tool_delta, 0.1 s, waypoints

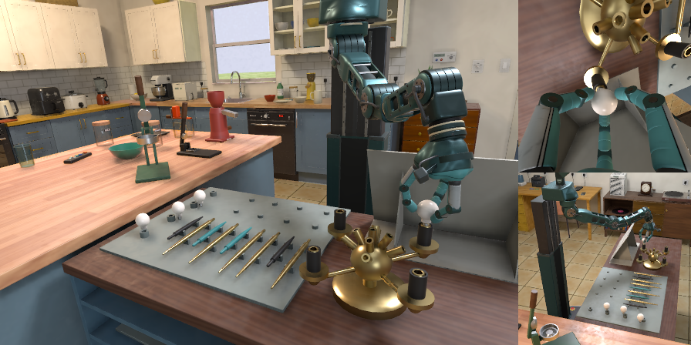R 329 304 626, -5 97 25, -18 -25 95, 37, tips 0 -27 152, 23 13 152, -24 14 153. Base. Camera 481, -2 31 95, 100 6 0

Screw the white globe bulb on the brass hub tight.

R501500500500500499502t500500499i501501500m499501500 B500500500
